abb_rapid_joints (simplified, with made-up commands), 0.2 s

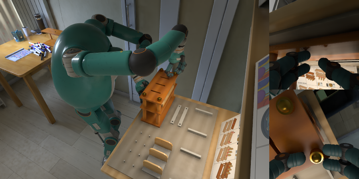R joints 105 52 -81 93 -76 86 -156, 477 -110 190, 1 1 -100, 78 63 1, 23, tips 0 -20 130, 12 20 130, -12 19 131. L joints 74 20 -84 114 -164 62 160, 359 -185 43, 47 -64 -61, 80 59 0, 12, tips 0 15 145, 12 -14 147, -12 -14 147. Torso joints 483. Base. Camera 323 -867 753, -6 75 -66, 100 4 -5
T_ROB_R: MoveAbsJ [104.8,51.7,-81.3,93.2,-75.5,86.4,-156.0], v10, fine, tool0;
T_ROB_R: g_MoveTo 22.8;
T_ROB_R: Set_thumb [0.0,-20.4,129.8];
T_ROB_R: Set_index [11.5,19.6,130.4];
T_ROB_R: Set_middle [-11.5,19.5,130.8];
T_ROB_L: MoveAbsJ [74.1,20.3,-84.1,114.5,-163.9,61.7,160.1], v10, fine, tool0;
T_ROB_L: g_MoveTo 11.9;
T_ROB_L: Set_thumb [0.0,15.1,145.3];
T_ROB_L: Set_index [11.5,-13.9,146.8];
T_ROB_L: Set_middle [-11.5,-13.9,146.8];
Set_torso [483.3];
Set_base [0.0,0.0,0.0];

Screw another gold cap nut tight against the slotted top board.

T_ROB_R: MoveAbsJ [104.7,51.7,-81.3,93.0,-75.4,86.4,-156.0], v10, fine, tool0;
T_ROB_R: g_MoveTo 22.3;
T_ROB_R: Set_thumb [0.0,-19.9,128.9];
T_ROB_R: Set_index [11.5,19.7,130.3];
T_ROB_R: Set_middle [-11.5,19.0,130.7];
T_ROB_L: MoveAbsJ [74.0,20.2,-84.4,114.1,-163.9,61.8,160.0], v20, fine, tool0;
T_ROB_L: g_MoveTo 13.8;
T_ROB_L: Set_thumb [0.0,15.0,145.1];
T_ROB_L: Set_index [11.5,-16.5,148.5];
T_ROB_L: Set_middle [-11.5,-14.2,146.9];
Set_base [0.1,0.1,0.0];
